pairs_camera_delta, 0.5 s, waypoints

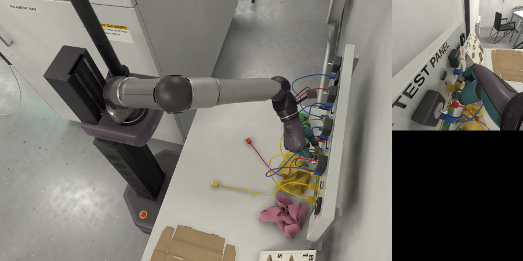R 378 68 1031, 76 50 42, -32 85 -42, 4, tips 15 34 124, 15 61 125, 7 45 63, -10 43 56, -21 41 51. Base. Camera 1276, -14 -50 -85

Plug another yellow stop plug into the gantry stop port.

position x=+5 y=+0 z=+0 rotation rx=-1.9 ry=+0.3 rz=+1.3 grip=-4 thumb thumb_x=+2 thumb_y=+15 thumb_z=-5 index index_x=+2 index_y=-15 index_z=-5 middle middle_x=+0 middle_y=+0 middle_z=+0 ring ring_x=+0 ring_y=+0 ring_z=+0 little little_x=+0 little_y=+1 little_z=+0 | base forward=+0 left=+0 turn_left=+0.0
